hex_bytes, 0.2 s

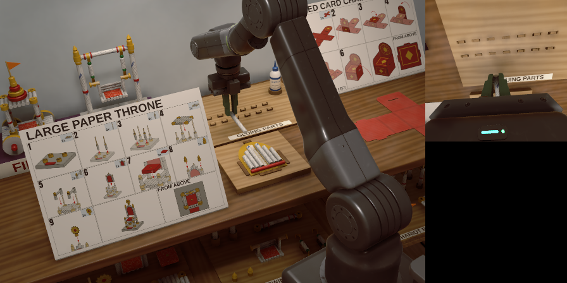R -7 773 1282, 0 100 0, 94 0 34, 11. Base. Camera 1628, -4 56 82, 100 8 0

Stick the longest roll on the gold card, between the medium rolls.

5BE82882F800800800ED2800800800
